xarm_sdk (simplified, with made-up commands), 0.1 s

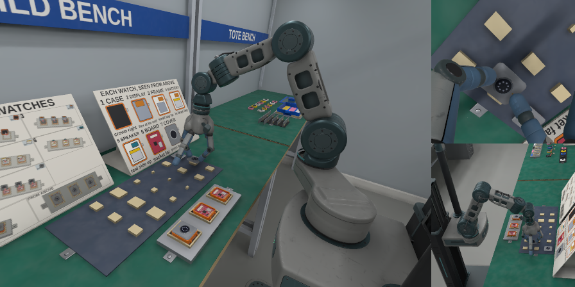R 527 -107 860, 1 10 -99, 100 -2 1, 30, tips 0 -24 158, 119 0 142, 0 24 158, -119 0 142. Base. Camera 160 519 1253, 38 -82 -42, -88 -46 9
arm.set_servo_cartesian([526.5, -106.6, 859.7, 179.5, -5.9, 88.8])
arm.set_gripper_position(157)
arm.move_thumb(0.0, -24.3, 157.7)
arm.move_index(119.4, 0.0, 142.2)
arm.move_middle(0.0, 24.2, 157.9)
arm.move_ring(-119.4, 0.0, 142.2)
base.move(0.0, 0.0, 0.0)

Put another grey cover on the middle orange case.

arm.set_servo_cartesian([493.1, -65.5, 862.3, 179.7, -6.0, 88.8])
arm.set_gripper_position(76)
arm.move_thumb(0.0, -22.0, 157.4)
arm.move_index(115.7, 0.0, 144.7)
arm.move_middle(0.0, 20.9, 157.2)
arm.move_ring(-115.8, 0.0, 144.7)
